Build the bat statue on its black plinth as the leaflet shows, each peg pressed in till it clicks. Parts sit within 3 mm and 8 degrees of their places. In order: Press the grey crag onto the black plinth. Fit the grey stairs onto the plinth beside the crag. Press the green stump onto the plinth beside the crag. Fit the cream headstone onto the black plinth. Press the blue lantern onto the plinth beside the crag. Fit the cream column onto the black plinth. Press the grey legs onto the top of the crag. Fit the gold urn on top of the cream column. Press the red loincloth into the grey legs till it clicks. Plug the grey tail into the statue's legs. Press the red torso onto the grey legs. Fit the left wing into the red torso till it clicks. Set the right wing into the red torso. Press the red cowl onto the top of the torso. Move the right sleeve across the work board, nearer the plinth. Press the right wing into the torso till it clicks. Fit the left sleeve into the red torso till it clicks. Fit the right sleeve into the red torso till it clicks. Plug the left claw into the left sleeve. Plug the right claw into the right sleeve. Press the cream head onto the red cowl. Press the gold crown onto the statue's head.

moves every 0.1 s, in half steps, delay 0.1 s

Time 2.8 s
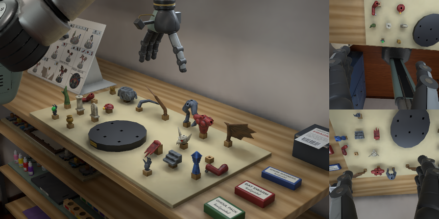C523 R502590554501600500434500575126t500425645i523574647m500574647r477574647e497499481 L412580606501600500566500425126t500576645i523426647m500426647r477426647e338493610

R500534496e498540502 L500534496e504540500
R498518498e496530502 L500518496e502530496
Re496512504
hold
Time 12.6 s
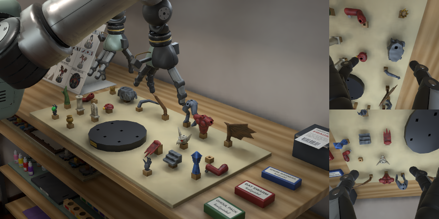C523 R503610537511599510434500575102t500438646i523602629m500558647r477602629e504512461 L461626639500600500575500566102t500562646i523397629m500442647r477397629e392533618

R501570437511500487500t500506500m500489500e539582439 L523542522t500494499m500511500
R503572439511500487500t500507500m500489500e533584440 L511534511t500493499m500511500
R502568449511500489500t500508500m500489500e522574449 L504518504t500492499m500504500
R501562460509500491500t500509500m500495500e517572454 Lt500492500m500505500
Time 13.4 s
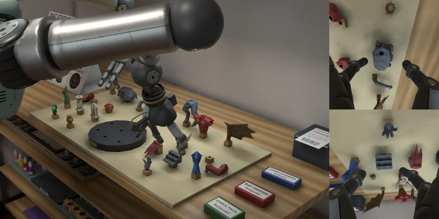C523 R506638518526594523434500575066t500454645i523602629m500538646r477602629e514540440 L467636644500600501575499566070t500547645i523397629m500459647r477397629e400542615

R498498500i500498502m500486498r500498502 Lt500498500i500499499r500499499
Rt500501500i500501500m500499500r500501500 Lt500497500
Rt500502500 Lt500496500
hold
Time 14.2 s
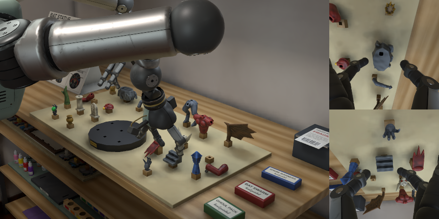C523 R506638518526594523434500575054t500463645i523602630m500535646r477602630e514541440 L467636644500600501575499566065t500543645i523397629m500460647r477397629e400542615

hold
hold
L497512494
L499524490
L499528490
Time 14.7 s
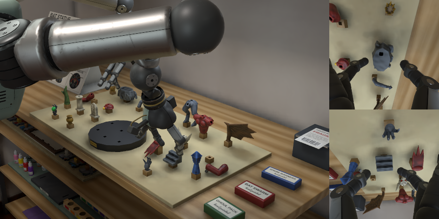C523 R506638518526594523434500575054t500463645i523602630m500535646r477602630e514541440 L467637644500600501575499566065t500543645i523397629m500460647r477397629e400542615

L499524492
L499520494
L498514496
L498506498
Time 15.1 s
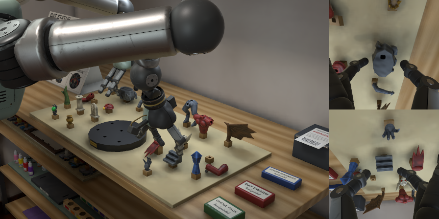C523 R506638518526594523434500575054t500463645i523602630m500535646r477602630e514541440 L467643643500600501575500566065t500543645i523397629m500460647r477397629e401545616

hold
hold
Lt500499500m500502500
Lt500495500m500505500
hold
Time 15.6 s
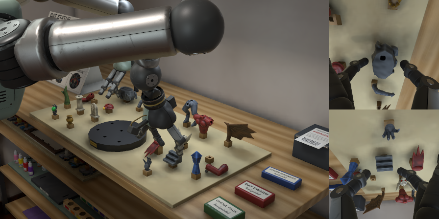C523 R506638518526594523434500575054t500463645i523602630m500535646r477602630e514541440 L467644643500600501575499566064t500542645i523397629m500461647r477397629e401546616

Lt500495500m500505500
Lt500495500m500505500
Lt500495500m500505500
Lt500495500m500505500
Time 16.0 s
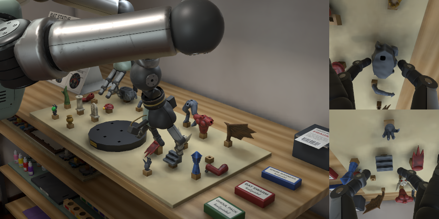C523 R506638518526594523434500575054t500463645i523602630m500535646r477602630e514541440 L467644643500600501575499566052t500537645i523397629m500467647r477397629e401546616

Lt500495500m500505500
Lt500499499m500502499
Lt500486497i500504503m500521494r500504503
Lt500473491i500506505m500539483r500506505
Lt500465486i500506505m500550474r500506505
Li500506505r500506505
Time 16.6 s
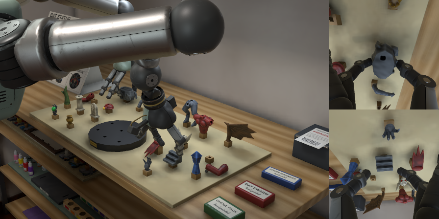C523 R506638518526594523434500575054t500463645i523602630m500535646r477602630e514541440 L467644643500600501575499566045t500533645i523401632m500470646r477401632e401546616

Lt500465486i500506505m500550473r500506505
Li500507505r500507505
Li500507504r500507504
Li500507504r500507504
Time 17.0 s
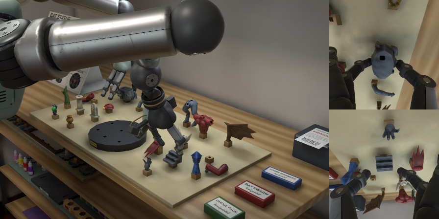C523 R506638518526594523434500575054t500463645i523602630m500535646r477602630e514541440 L467644643500600501575499566044t500532644i523408638m500470646r477408638e401546616

L496496498i500507504r500507504
L496488498i500507504r500507504
L496476498i500507504r500507504
L497462492
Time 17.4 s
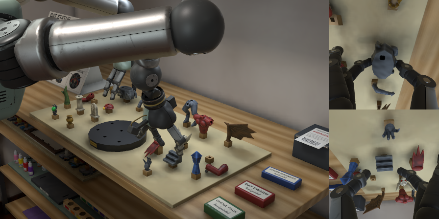C523 R506638518526594523434500575054t500463645i523602630m500535646r477602630e514541440 L467642643500600501575499566044t500532644i523417643m500470646r477417643e401546616

R498498500502500500500 L498456480i500504502r500504502
L498462452
L500472428498500502500
L501480407
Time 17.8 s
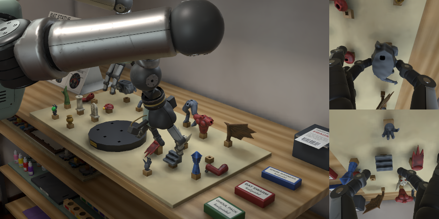C523 R506638518526594524434500575054t500463645i523602630m500535646r477602630e514541440 L467635635500600501575499566044t500532644i523421645m500470646r477421645e398540616

L501486401
L500490399
L502494397e515490488
L500496397
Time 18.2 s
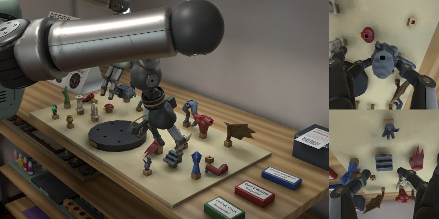C523 R506638518526594524434500575054t500463645i523602630m500535646r477602630e514541440 L468632614500600500575500566044t500532644i523421645m500470646r477421645e397537616

L500498395
L500500395498500502500
L500502397
L501506403
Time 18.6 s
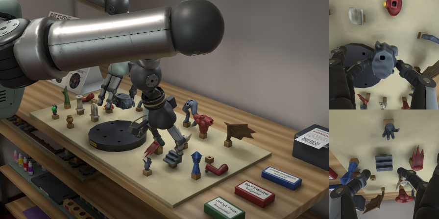C523 R506638518526594524434500575054t500463645i523602630m500535646r477602630e514541440 L468633591499600500575501566044t500532644i523421645m500470646r477421645e402536613

L502508411498500500500
L499510422
L499510440
L497514460
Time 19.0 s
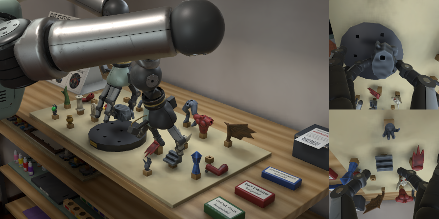C523 R506638518526594524434499575054t500463645i523602630m500535646r477602630e514541440 L469635573498600500575501566044t500532644i523421645m500470646r477421645e409538608

L499514474
L498510486
L498502496
hold
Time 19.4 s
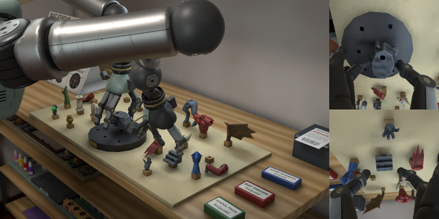C523 R506638518526594524434500575054t500463645i523602630m500535646r477602630e514541440 L469638568498600500575501566044t500532644i523421645m500470646r477421645e412541605

hold
hold
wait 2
L498498502
hold
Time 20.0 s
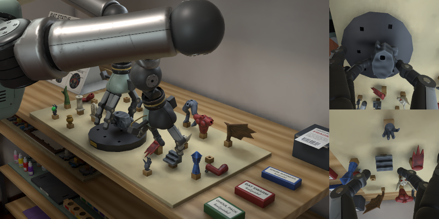C523 R506638518526594524434499575054t500463645i523602630m500535646r477602630e514541440 L469638568498600500575501566044t500532644i523421645m500470646r477421645e412541605

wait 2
L496500498
L494502497502500500500
L494504497
L496504498
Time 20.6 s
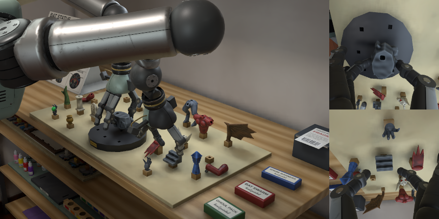C523 R506638518526594524434500575054t500463645i523602630m500535646r477602630e514541440 L469639568498600500575501566044t500532644i523421645m500470646r477421645e412541605

L498504500
L498504500
hold
L496502500
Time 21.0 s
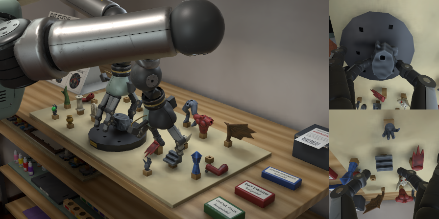C523 R506638518526594524434499575054t500463645i523602630m500535646r477602630e514541440 L469640568498600500575501566044t500532644i523421645m500470646r477421645e413542605

hold
hold
hold
L498504500e504498496
L496510500
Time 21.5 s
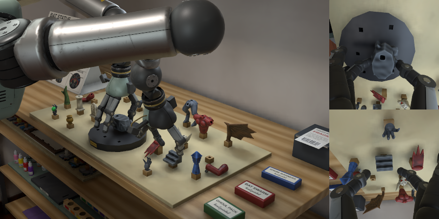C523 R506638518526594524434499575054t500463645i523602630m500535646r477602630e514541440 L469641568498600500575501566044t500532644i523421645m500470646r477421645e413542605

L496514500
L494516501
L494514501
L492518501
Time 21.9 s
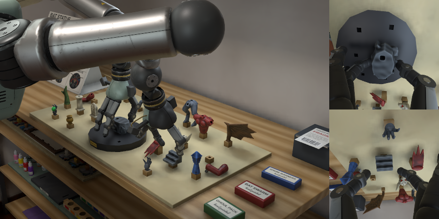C523 R506638518526594524434499575054t500463645i523602630m500535646r477602630e514541440 L469643568499600500575501566044t500531644i523421645m500470646r477421645e413543605

hold
hold
hold
hold
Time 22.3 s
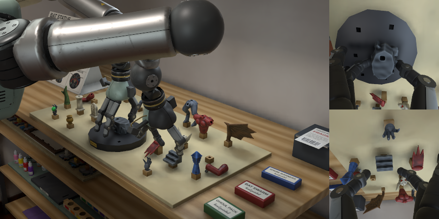C523 R506638518526594524434499575054t500463645i523602630m500535646r477602630e514541440 L469643567499600500575500566044t500531644i523421645m500470646r477421645e413543605

L494508501
L496502500
L496496500
L496492500
L498492500
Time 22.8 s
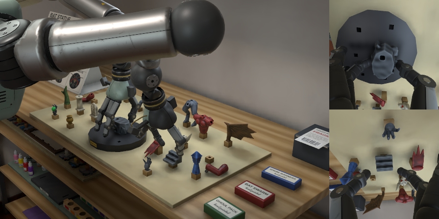C523 R506638518526594524434499575054t500463645i523602630m500535646r477602630e514541440 L469643567498600500575501566044t500531644i523421645m500470646r477421645e413543605

hold
hold
R500512502 L496496500t500482495m500528491
R503526506 L496498500t500499500m500501500
R503530508500500498500 Lt500501500m500499500
